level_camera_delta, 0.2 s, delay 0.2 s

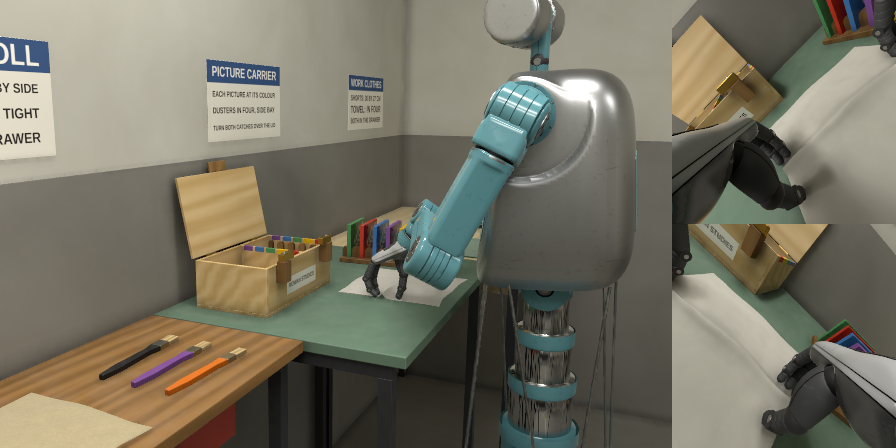R 229 450 1737, -1 100 0, -90 -1 44, 43, tips 14 16 124, 21 74 126, 4 73 125. L 127 450 1522, -1 100 0, 90 1 -44, 42, tips 15 -17 124, 21 -75 125, 4 -74 125. Base. Camera 465, 0 18 98, 100 -1 0

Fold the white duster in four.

R500503501500500500487t500506500i500491500m500493500 L500503499500500500487t500494500i500508500m500508500 B500500500
